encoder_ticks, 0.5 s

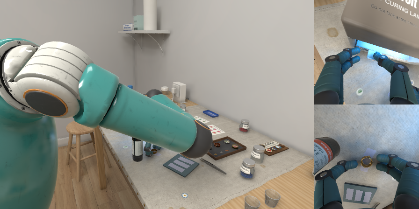R joints 49 51 -37 101 60 -96 49, 460 -251 763, -1 0 -100, 100 -6 -1, 39, tips 0 -28 129, 12 29 132, -12 28 132. L joints 88 14 -76 79 -141 82 19, 557 -88 822, 56 2 -83, 32 -93 19, 31, tips 0 25 145, 12 -23 147, -12 -23 147. Torso joints 452. Base. Camera -203 -515 1226, 88 34 -33, 36 -93 1
2609,2625,1627,3193,2727,957,2608,39,0,-28,129,12,29,132,-12,28,132,3054,2213,1179,2944,439,2978,2262,31,0,25,145,12,-23,147,-12,-23,147,452,0,0,2048

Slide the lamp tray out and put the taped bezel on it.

2609,2625,1627,3192,2728,957,2608,21,0,-17,130,12,16,131,-12,16,131,3054,2213,1179,2944,439,2978,2262,30,0,24,146,12,-23,146,-12,-23,146,452,0,0,2048
